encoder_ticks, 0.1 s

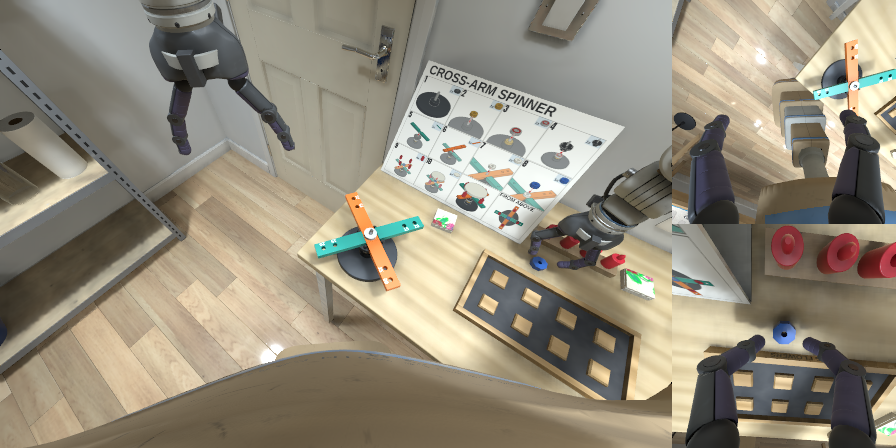R joints 99 72 -124 96 -63 0 -120, 311 -509 48, 0 0 -100, -60 -80 0, 44, tips 0 -31 146, 0 30 146. L joints 137 5 -117 87 -71 47 -101, 393 118 338, 0 0 -100, 0 -100 0, 126, tips 0 75 146, 0 -74 147. Torso joints 532. Base. Camera 88 -7 587, 54 -3 -84, -6 -100 0
3171,2872,638,3142,1326,2043,679,44,0,-31,146,0,30,146,3604,2103,713,3035,1242,2580,895,126,0,75,146,0,-74,147,532,0,0,2048

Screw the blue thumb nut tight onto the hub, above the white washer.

3099,2864,674,3116,1357,2032,673,45,0,-31,146,0,30,146,3606,2103,713,3034,1241,2582,893,126,0,75,146,0,-74,147,531,0,0,2048
